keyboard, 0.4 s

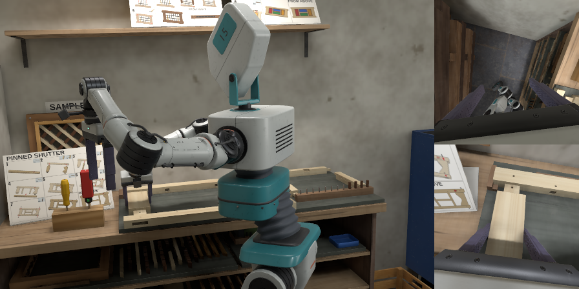R -364 578 1787, -10 88 46, 98 0 22, 88. L -337 314 1172, 0 100 0, -57 0 82, 128. Base. Camera 620, -1 19 98, 100 4 0

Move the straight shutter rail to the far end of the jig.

R> a2 w10 x10
